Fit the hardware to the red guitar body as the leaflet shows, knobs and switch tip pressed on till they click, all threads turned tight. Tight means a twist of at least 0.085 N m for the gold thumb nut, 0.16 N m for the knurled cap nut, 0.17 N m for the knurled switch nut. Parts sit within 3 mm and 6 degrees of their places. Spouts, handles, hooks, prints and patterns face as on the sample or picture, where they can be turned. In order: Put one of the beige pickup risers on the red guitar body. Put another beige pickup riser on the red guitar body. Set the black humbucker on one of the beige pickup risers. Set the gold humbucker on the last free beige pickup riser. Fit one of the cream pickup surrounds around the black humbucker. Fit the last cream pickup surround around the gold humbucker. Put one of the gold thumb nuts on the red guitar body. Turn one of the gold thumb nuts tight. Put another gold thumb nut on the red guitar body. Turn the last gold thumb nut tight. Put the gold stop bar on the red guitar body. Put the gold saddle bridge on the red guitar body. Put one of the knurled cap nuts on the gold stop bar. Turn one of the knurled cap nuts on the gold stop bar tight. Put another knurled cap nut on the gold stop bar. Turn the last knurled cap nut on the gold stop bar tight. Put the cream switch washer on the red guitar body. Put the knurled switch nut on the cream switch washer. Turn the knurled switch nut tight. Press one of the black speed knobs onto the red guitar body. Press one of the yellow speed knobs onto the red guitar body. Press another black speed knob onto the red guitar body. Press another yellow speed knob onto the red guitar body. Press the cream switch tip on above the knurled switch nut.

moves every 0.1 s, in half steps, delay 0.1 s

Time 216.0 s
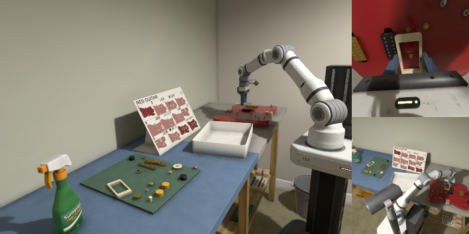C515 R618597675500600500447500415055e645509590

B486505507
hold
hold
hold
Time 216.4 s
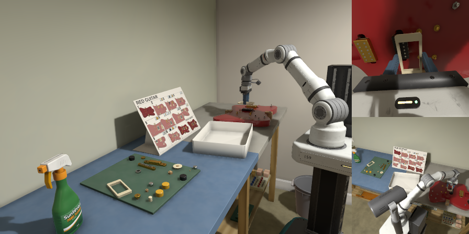C515 R623597679500600500447500415055e649509594

hold
hold
hold
hold
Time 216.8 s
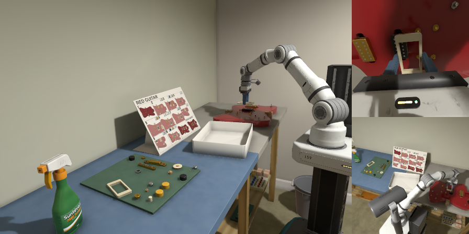C515 R622597678500600500447500415055e649509594

hold
hold
R507504508 B500500500
R515512513
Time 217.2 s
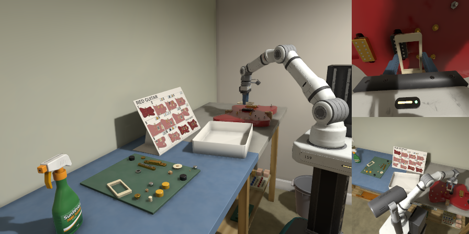C515 R622597678500600500447500415055e649509594

R522520523
R526522526500498500500
R522524523
R515520513
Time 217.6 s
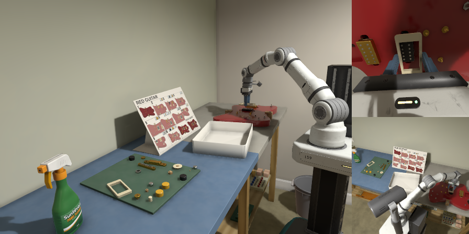C515 R626601683500600500448500415055e651513597

R506512506
hold
hold
hold
R498510500
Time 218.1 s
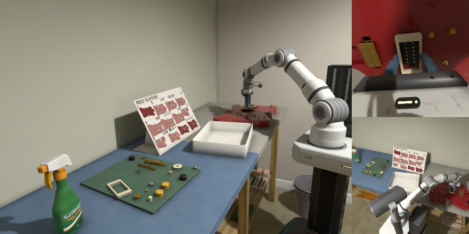C515 R628603684500600500448500415055e651514599

R500522502
R500528502
R500524500
R500516498
